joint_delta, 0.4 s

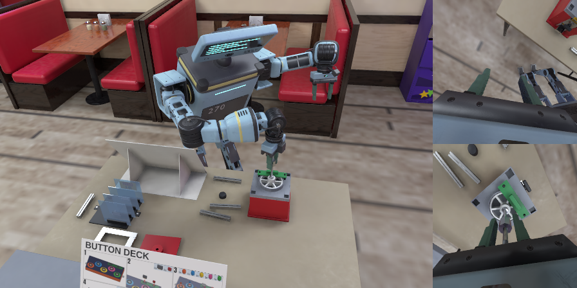R joints 116 16 -84 82 90 -96 -136, 539 -47 239, 0 0 -100, -39 92 0, 33. L joints 112 81 -58 126 104 -104 22, 378 370 344, 15 -8 -99, -42 -91 0, 62. Torso joints 415. Base. Camera 1315 -723 1074, -71 39 -58, 51 86 -5

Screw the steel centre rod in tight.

R498503502503500503500470 B500500500
